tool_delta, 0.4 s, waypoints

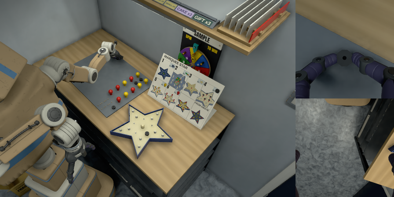R -244 840 364, 0 100 0, 41 0 91, 126, tips 0 -74 146, 0 74 147. L -217 1134 1331, 16 84 52, 96 -1 -28, 18, tips 0 17 145, 0 -17 146. Base. Camera 1158, 1 77 64, 100 -1 0

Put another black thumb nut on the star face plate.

R500500500500500500500 L501535451501500500485t500495498i500509497 B500500500
